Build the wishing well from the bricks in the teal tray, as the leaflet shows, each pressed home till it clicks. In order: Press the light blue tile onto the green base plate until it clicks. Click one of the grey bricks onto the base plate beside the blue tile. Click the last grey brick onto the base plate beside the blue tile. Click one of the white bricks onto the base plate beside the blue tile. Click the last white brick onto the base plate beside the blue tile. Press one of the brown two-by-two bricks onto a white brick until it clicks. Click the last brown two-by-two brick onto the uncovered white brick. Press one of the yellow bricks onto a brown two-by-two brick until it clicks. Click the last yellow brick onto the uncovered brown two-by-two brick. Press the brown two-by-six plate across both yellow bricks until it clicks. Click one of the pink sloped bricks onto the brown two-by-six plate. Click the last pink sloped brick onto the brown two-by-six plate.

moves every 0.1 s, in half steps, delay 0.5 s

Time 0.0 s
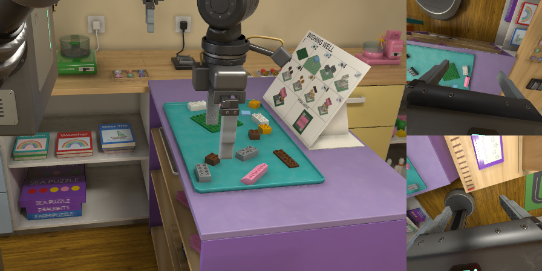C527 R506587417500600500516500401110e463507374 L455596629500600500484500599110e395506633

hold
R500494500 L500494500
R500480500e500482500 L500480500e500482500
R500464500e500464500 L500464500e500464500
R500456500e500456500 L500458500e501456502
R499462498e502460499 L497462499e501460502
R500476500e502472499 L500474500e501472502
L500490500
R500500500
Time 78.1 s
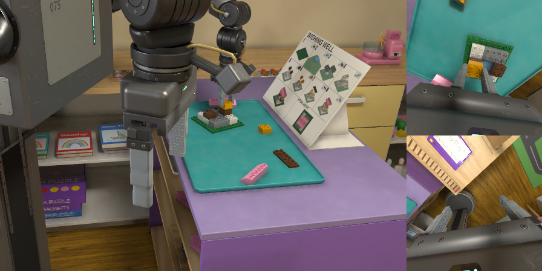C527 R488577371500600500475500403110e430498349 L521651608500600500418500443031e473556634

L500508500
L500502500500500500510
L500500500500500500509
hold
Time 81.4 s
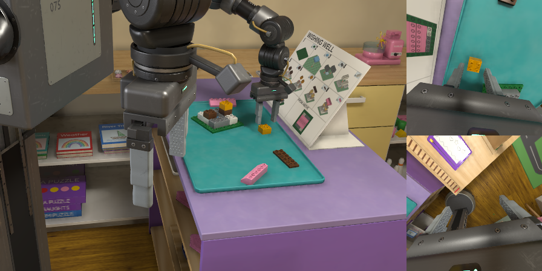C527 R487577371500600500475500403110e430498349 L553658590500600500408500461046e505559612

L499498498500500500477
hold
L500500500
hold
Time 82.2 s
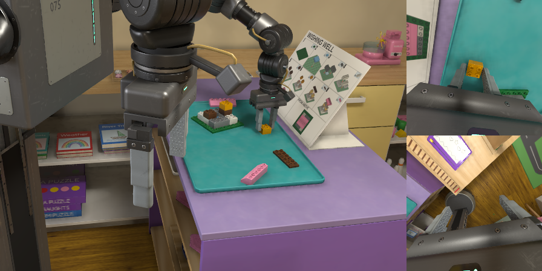C527 R488577371500600500475500403110e430498349 L553663590500600500408500461037e506561611

L496482502
L490462503500498500500
L468448507500494500500
L443448511500492500500
L423454516500490500500
L411462518498488501500
L404468519498488501500
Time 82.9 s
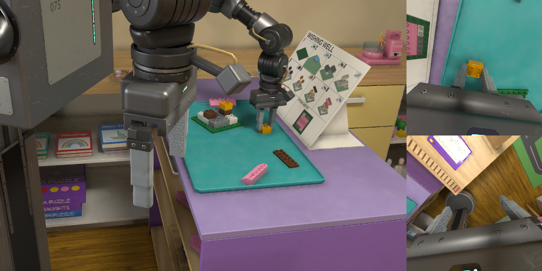C527 R488577371500600500475500403110e430498349 L553663590500600500408500461031e505560612

L404470519499488503500
L405468521501488502500
L407470520501488502500
L417490517499490503500
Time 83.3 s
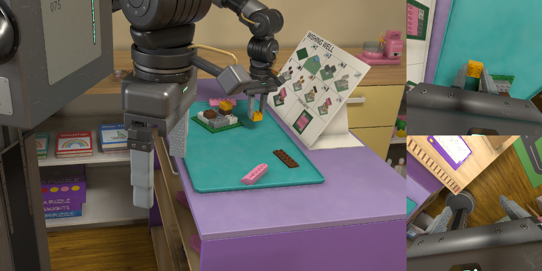C527 R488577371500600500475500403110e430498349 L542651592501600501410501456031e496555621

L431510514499490503500
L460526509
L484532504500498500500
L497524499
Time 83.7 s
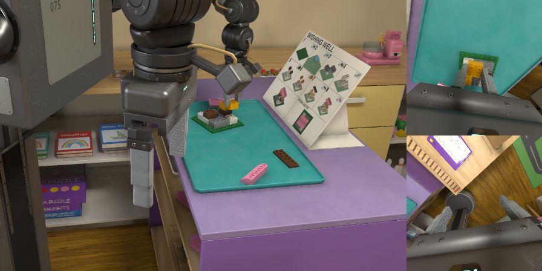C527 R488577371500600500475500403110e430498349 L522644596501600500414501449031e479554632

L502512499
L500504500
hold
hold
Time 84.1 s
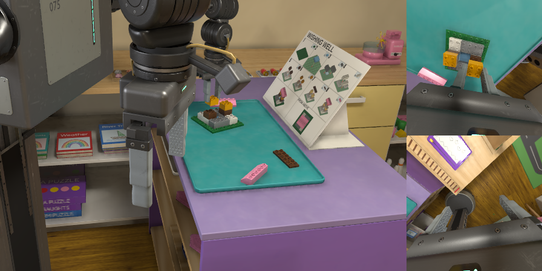C527 R487577371500600500475500403110e430498349 L508645599500600500418500443031e467555637

hold
hold
hold
hold
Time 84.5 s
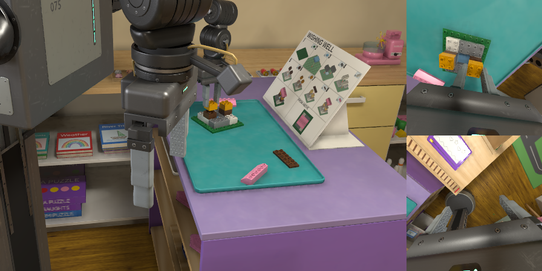C527 R488577371500600500475500403110e430498349 L508649599500600500418500443031e468555637

L502506499
L503510501
L503514501
L500512500
L496504500
L494502501
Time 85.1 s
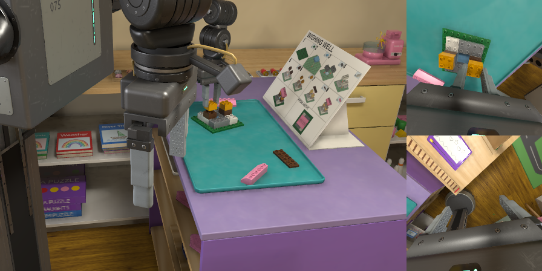C527 R488577371500600500475500403110e430498349 L508649599500600500418500443031e468555637

L497502499
L503502496
L501502497
L500504500
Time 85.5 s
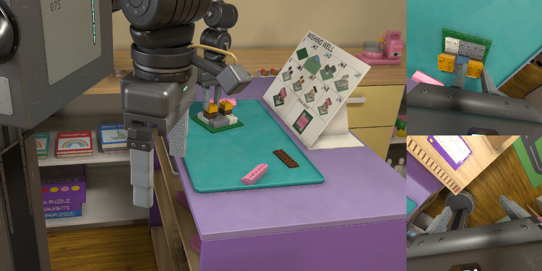C527 R488577371500600500475500403110e430498349 L508651599500600500418500443031e469556636

L499512503
L500522500
L500520500
hold
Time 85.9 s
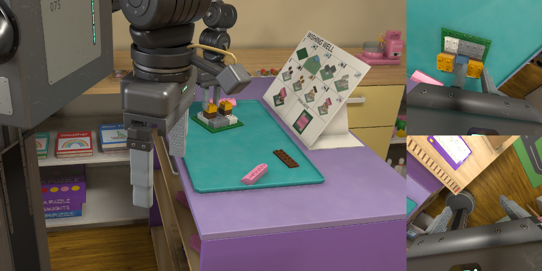C527 R487577371500600500475500403110e430498349 L508651599500600500418500443031e469556636

hold
L500510500
L500502500500498500510
L500500500500498500509
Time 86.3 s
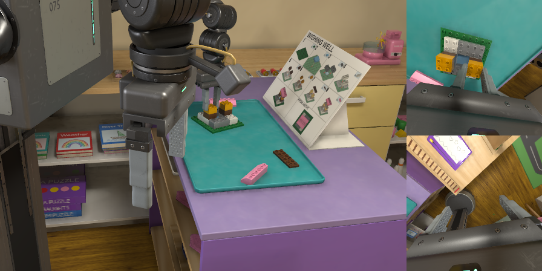C527 R487577371500600500475500403110e430498349 L508652599500600500418500443031e469556636

L500500500500500500500
hold
L500496500
L503478496
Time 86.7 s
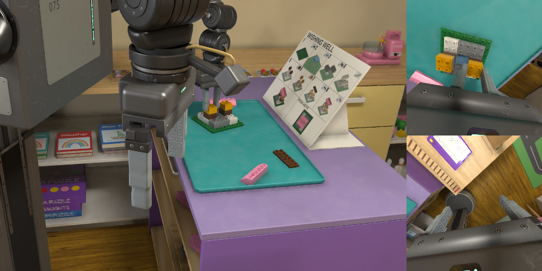C527 R487577371500600500475500403110e431498349 L508652599500600500418500443031e469556636

L511462490500502500500
L533464468500504500500
Re501500502 L555476445500506500506e576490469
L572492430501508502500
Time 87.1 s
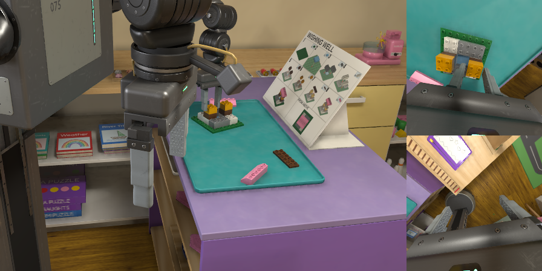C527 R488577371500600500475500403110e430498349 L508652599500600500418500443040e469556636

L580500427500508500500
L580508422500510500500
L578506423500510500500
L578506423500508500500
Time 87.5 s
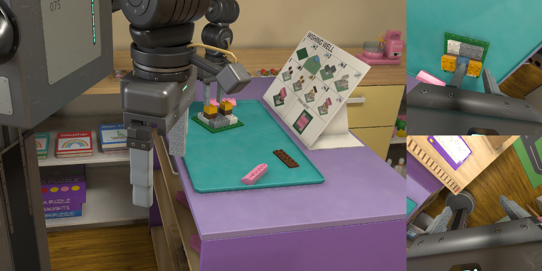C527 R487577371500600500475500403110e430498349 L511646596500600500417500444040e471555636

L578506423500508500500
L580506422499508498500
L578508423499508498500e566496418
L579506425499508498500e566496413
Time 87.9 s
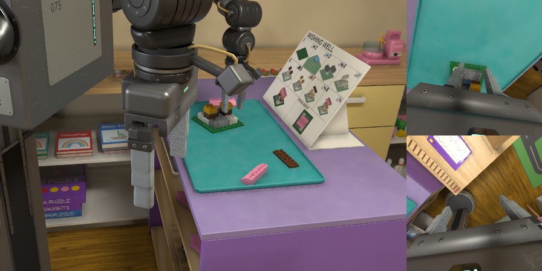C527 R488577371500600500475500403110e430498349 L524645583500600500415500448046e491553624

L577508426500510500500e559506408
L568520435500508500500e547514414
L555532445501506497500e537522426
L533540468501504497500
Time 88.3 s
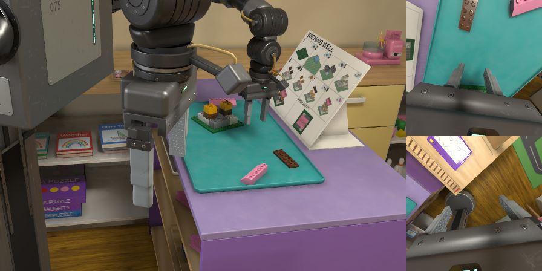C527 R488577371500600500475500403110e430498349 L543647565499600500411499454046e509554608

L513540489
L503522501
L499508503
hold
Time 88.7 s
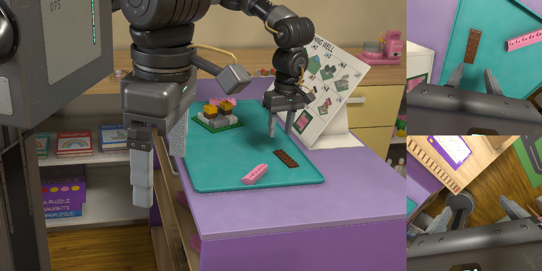C527 R488577371500600500475500403110e430497349 L559649549499600500408499460046e521555589

hold
hold
hold
hold
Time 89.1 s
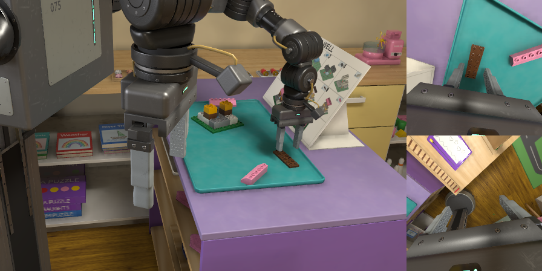C527 R488577371500600500475500403110e430498349 L563656545500600500408500462046e524559582

L501518502
L501536502500502500500
L500540500
L500532500
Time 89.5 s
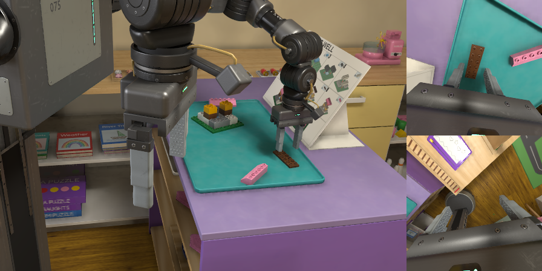C527 R488577371500600500475500403110e430498349 L563657545500600500408500462046e524560582

L500520500
L500508500
hold
hold
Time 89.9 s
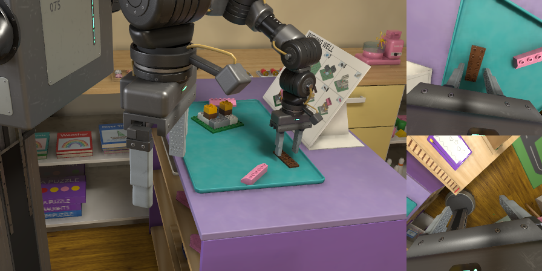C527 R488577371500600500475500403110e430498349 L563661545500600500407500462046e524562581

L500500500500500500477
hold
hold
hold
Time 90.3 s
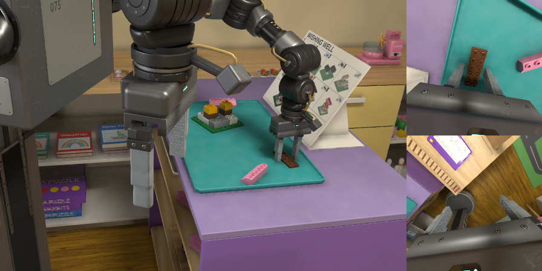C527 R488577371500600500475500403110e430498349 L563665545500600500407500462046e524565580

hold
hold
L497480504500496500500
L492458511500490500500
L473446531500472500500
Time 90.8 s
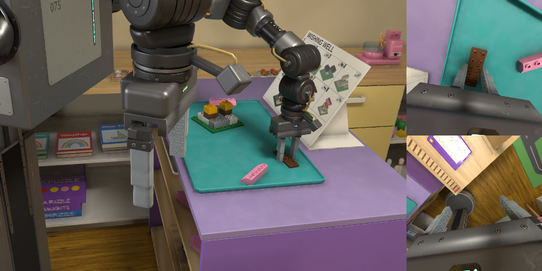C527 R488577371500600500475500403110e430498349 L563665545500600500407500462031e524565580

L452450555498452501500
L438460573498436501500
L433468580500428500500
L430472584501426502500
L430472584501426502500
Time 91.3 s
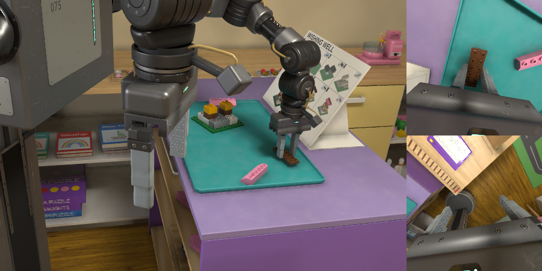C527 R488577371500600500475500403110e430498349 L563663546500600500408500461031e523562582

L429470582498424501500e428480583
L429472582500426500500e424480576
L429472582500426500500
L431472581501426502500
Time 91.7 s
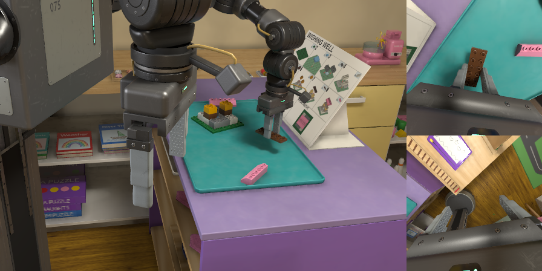C527 R488577371500600500475500403110e430498349 L551652560501600500433500425031e514559601

L431472581499426503500
L431474581498426501500
L436490574500438500500
L445506563501450502500
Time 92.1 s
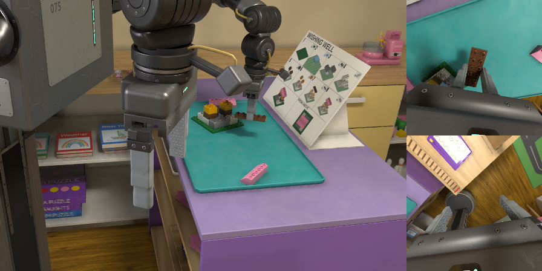C527 R488577371500600500475500403110e430498350 L536646578501600500482500402031e498555619

L468524538501470502500
L488534517
L499528503
L502514499500500500500
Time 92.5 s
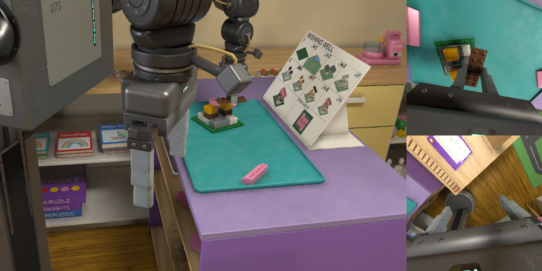C527 R488577371500600500475500403110e430498350 L524641593500600499529499404031e478554632

hold
hold
hold
hold
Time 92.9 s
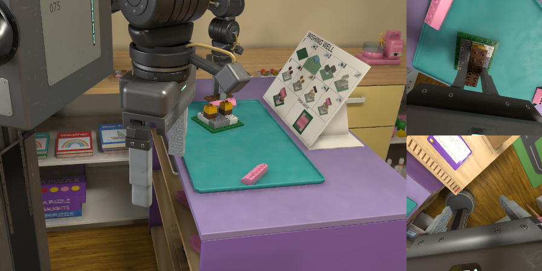C527 R487577371500600500475500403110e430498350 L514644604500600500557500418031e469555636

hold
hold
hold
L500504500
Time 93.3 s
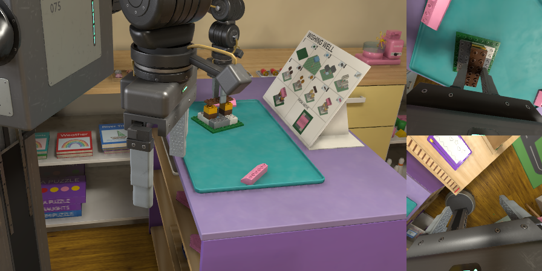C527 R488577371500600500475500403110e430498350 L515646604500600500557500418031e469555636

L502510499500498500500
L502514499
L502512499
L496506502
L495502503
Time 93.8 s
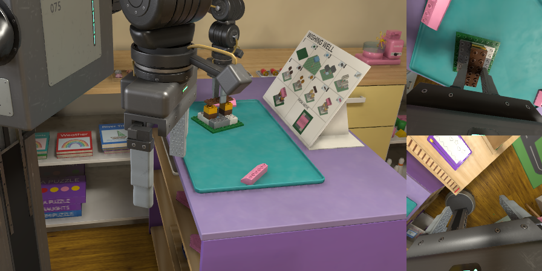C527 R488577371500600500475500403110e430498350 L515646604500600500557500418031e469555636

L497502499
L503500496
L501502497
L499504503
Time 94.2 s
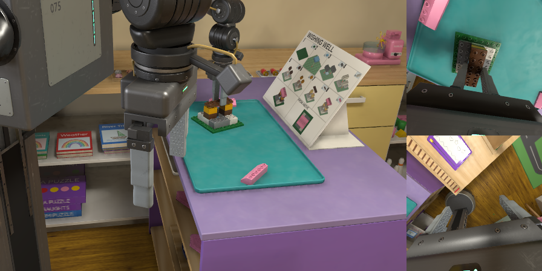C527 R488577371500600500475500403110e430498350 L515648604500600500557500418031e470556636

L499514503
L499526503
L499526503
hold
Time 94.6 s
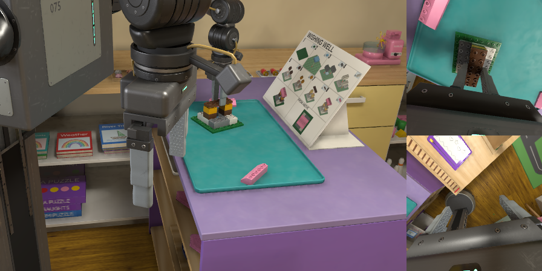C527 R487577371500600500475500403110e430498350 L515648604500600500557500418031e470556636

L499520503
hold
L499518503
L498510501
